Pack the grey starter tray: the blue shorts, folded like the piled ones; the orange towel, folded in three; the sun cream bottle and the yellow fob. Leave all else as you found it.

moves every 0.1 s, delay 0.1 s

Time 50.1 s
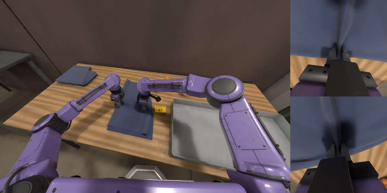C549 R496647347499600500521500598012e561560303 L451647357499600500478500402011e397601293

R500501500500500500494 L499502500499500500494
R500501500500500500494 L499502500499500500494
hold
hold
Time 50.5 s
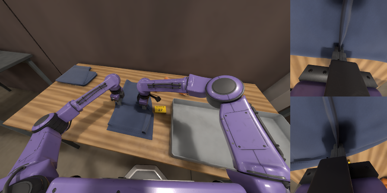C549 R496647347499600501521500598004e560560303 L451647357500600500478500402004e397601293

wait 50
R500500500500500500516
R500500500500500500536
hold
R500500500500500500518
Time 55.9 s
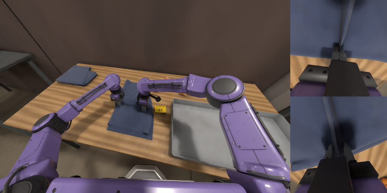C549 R496647347499600501521500598034e561560303 L451647357500600500478500402004e397601293

hold
R500501500500500500512
hold
R500501501
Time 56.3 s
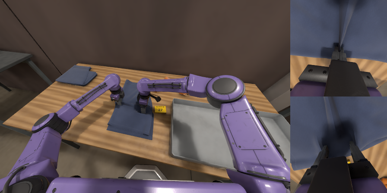C549 R496647347499600501521500598069e561560303 L451647357500600500478500402004e397601293

R500499501
R500497501500499501500
R504492499501494504500
R509489498501489508500
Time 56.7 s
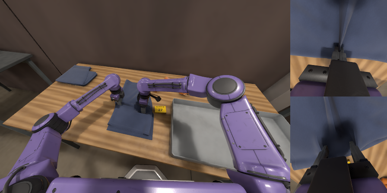C549 R496646347499600501520500598070e561560303 L451647357500600500478500402004e397601293

R516489496501484511500e544502495
R521492494501483513500
R522497494501483513500
R519501494500484511500
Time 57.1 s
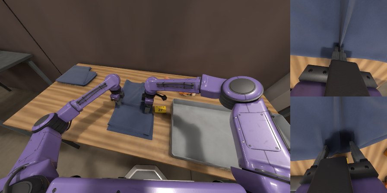C549 R501644346487599501504500600070e572560302 L451647357500600500478500402004e397601293

R512502496500489507500
hold
hold
hold
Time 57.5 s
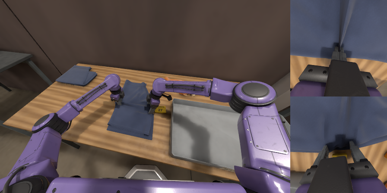C549 R505644344479598499492499600070e582563300 L450647357500600500478500402004e397601293

hold
R501504500
R501508500
R502511500
R501511500
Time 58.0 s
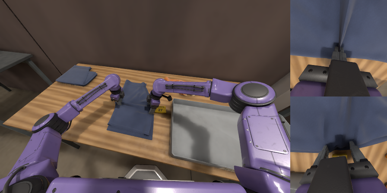C549 R506645344479598499492499600070e582564300 L451647357500600500478500402004e397601293

R501508500
hold
hold
R501502500500500500492
hold
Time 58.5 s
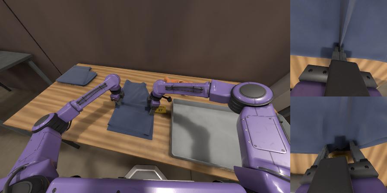C549 R506647344479598499492499600070e582565300 L451647357500600500478500402004e397601293

hold
hold
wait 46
R500502500500500500490
hold
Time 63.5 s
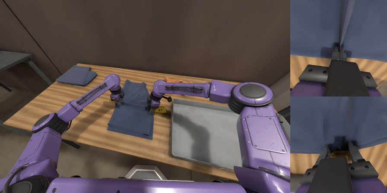C549 R506647344478598499492499600062e583565300 L451647357500600500478500402004e397601293

hold
hold
R500502501500500500493
hold
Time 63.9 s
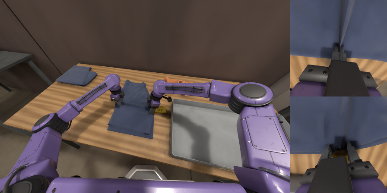C549 R506647344478598499492499600052e582565300 L451647357500600500478500402004e397601293

R500502501500500500490
R500502500500500500490
R500502500500500500493
hold
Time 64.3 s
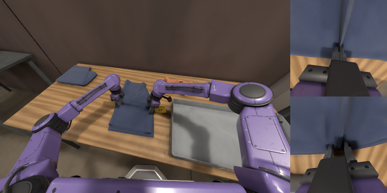C549 R506647344478598499492500600036e582565300 L451647357500600500478500402004e397601293

hold
hold
R500502500500500500490
R500502500500500500490
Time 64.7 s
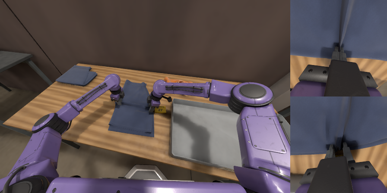C549 R506647344478598498492500600029e582565300 L451647357500600500478500402004e397601293

R500502500500500500493
hold
hold
hold
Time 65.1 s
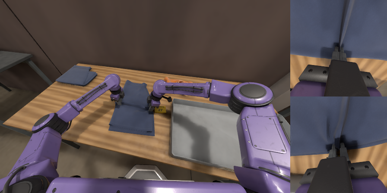C549 R506647344478598499492500600013e583565300 L451647357500600500478500402004e397601293

R500502501500500499493
R500502501500500499493
R500503500500500499495
R500503500500500500495 L500502500
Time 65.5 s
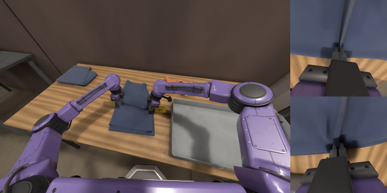C549 R506647344479598499492500600010e582565300 L451647357500600500478500402004e397601293

R500503500500500500495
hold
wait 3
R500496501500501500500 L499495500
R500488501500502500500e503496498 L499488500
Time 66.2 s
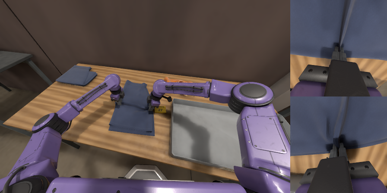C549 R506647344478598499492499600009e582565300 L451647357499600500478500402004e397601293

R499476502500505500500e504489496 L498476501
R498465502500506500500e501483496 L497467501
R498457502500507499500e499477495 L497459501500499499500
R497455501500507498500e498476494 L496457500500500498500
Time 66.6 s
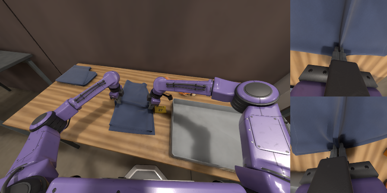C549 R506641345478598500496499600007e583561299 L450641357499600499478499402004e397598293

R496456500500507498500 L496456500500500497500
R496456500499506498500 L496456500e496478503
R496456499499506498500 L496455500499500498500e498479503
R496456499499506498500 L496455500499500498500
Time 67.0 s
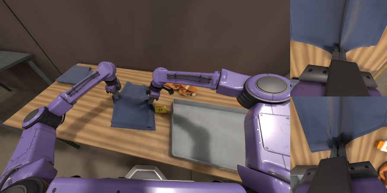C549 R505628345480598502503499600007e582554297 L449629357502600500478500402004e395591295

R497456499500505498500 L496455499499500498500
R497456498500504499500 L496456499499500498500
R497455498500503499500 L497456499
R497455498500503499500e494482492 L497455499e502473502
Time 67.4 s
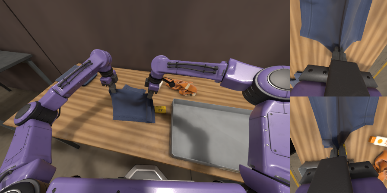C549 R503612345482598502510499599007e580546294 L448612357504600499478500402004e395583296

R498455498e493484493 L498455499500500499500e502471501
R498455498500502499500e492484493 L498455498e501468499
R498455498499502499500e491483492 L497455498500500499500e501463498
R498455498e489483492 L497455498500500499500e502461496
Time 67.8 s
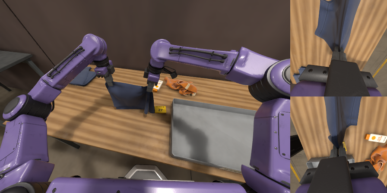C549 R503599344483599503513499599007e578540292 L447600357506600498478500402004e395573296

R498456497499502498500e488483492 L497455498
R499457497e488484492 L498456498499500498500
R499462498500502498500e489486493 L499462498e506468495
R499471498 L499470498
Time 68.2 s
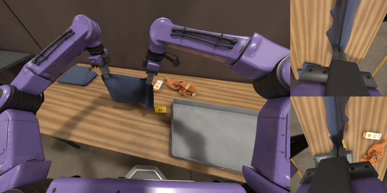C549 R502582344485599502515500599007e575534289 L446583356507600498478500402004e396561295

R500482499 L500482499
hold
R500497500 L500497500
hold
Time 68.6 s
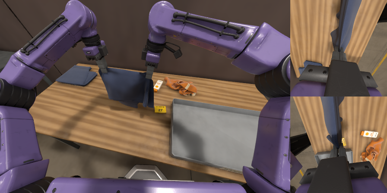C549 R502575343486599503516500599007e573532288 L446576356508600498478499402004e398555294

hold
hold
hold
hold
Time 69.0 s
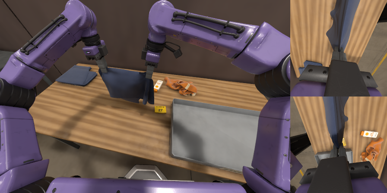C549 R501575343486599503516500599007e572532287 L446575356508600497478499402004e398555294

R501499499
hold
L500499499
hold
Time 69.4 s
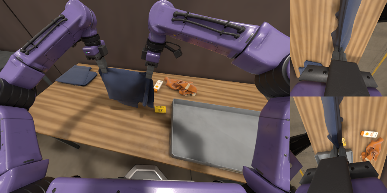C549 R502575343486599503516500599007e573532287 L446576356508600497478499402004e398555294

hold
hold
hold
hold
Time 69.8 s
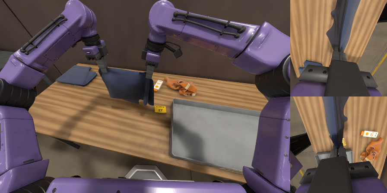C549 R502575343486599503516500599007e573532287 L446575356508600497478499402004e398554294

R501500499
hold
hold
hold
